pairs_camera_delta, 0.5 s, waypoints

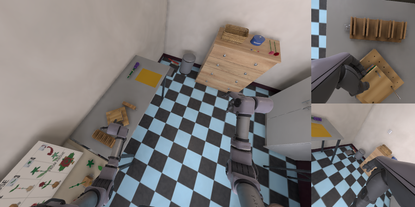R 476 -3 702, 0 44 90, 13 -89 44, 96, tips 15 -12 123, 26 105 124, 5 106 125, -16 106 122, -40 102 103. L -338 159 900, -28 -51 81, -9 -83 -56, 17, tips 15 -31 124, 22 -64 125, 5 -63 125, -11 -41 60, -27 -38 55. Base. Camera 1748, 0 -44 -90

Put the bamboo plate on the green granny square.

R: position x=+0 y=+0 z=+0 | L: position x=+9 y=+24 z=-14 rotation rx=-0.2 ry=-0.1 rz=-0.3 grip=+2 thumb thumb_x=+0 thumb_y=+2 thumb_z=+0 index index_x=+0 index_y=-1 index_z=+0 middle middle_x=+0 middle_y=-3 middle_z=+0 ring ring_x=+0 ring_y=+1 ring_z=+6 little little_x=+0 little_y=+1 little_z=+4 | base forward=+0 left=+0 turn_left=+0.0
